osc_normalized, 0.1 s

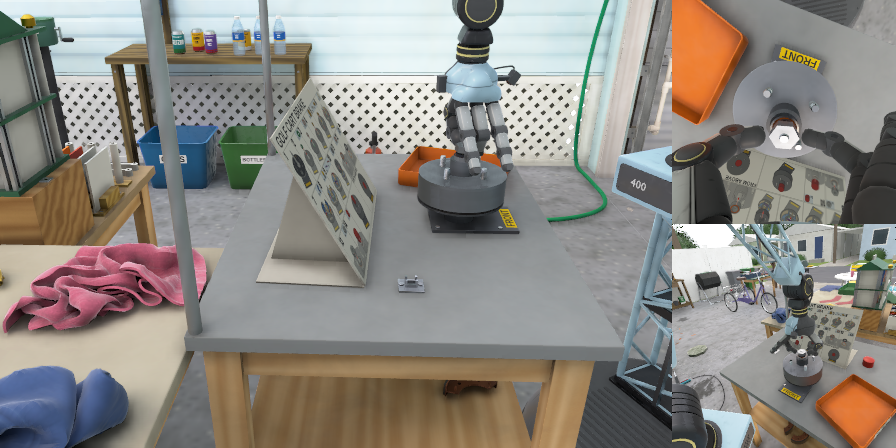R 457 -243 159, -2 -2 -100, 20 98 -3, 44, tips 0 -35 157, 30 125 157, 0 32 160, -30 123 159. Base. Camera 1135 708 555, -35 -83 -44, -92 39 -1

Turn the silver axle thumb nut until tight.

[-0.004, -0.001, 0.003, 0.002, 0.012, 0.254, 0.43, 0.000, 0.000, 0.000, 0.000, 0.000, 0.000, 0.000, 0.000, 0.000, 0.000, 0.000, 0.000, 0.000, 0.000, 0.000]
